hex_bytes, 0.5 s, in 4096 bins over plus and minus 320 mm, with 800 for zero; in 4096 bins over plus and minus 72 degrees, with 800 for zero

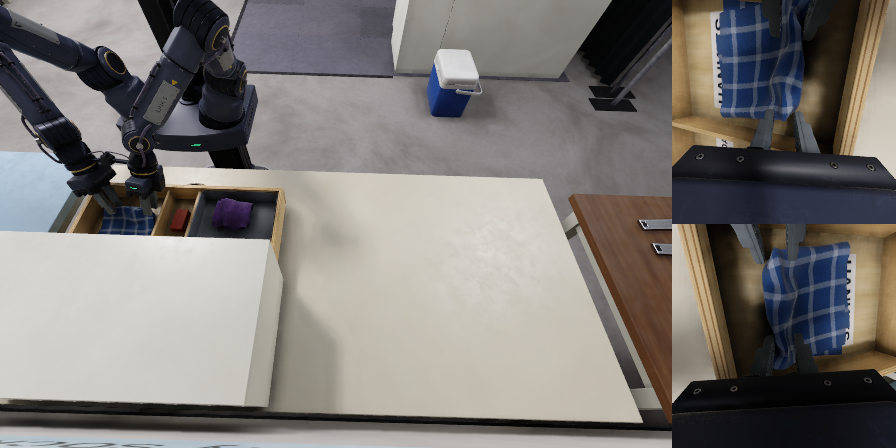R -631 754 509, 19 92 -34, -3 -34 -94, 24. L -527 754 506, -22 92 -32, 3 34 94, 24. Base. Camera 824, 2 85 52, 100 -2 0

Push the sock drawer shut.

82582F7629867FB854FFE8247D276667F7FC7AAFFF800800800
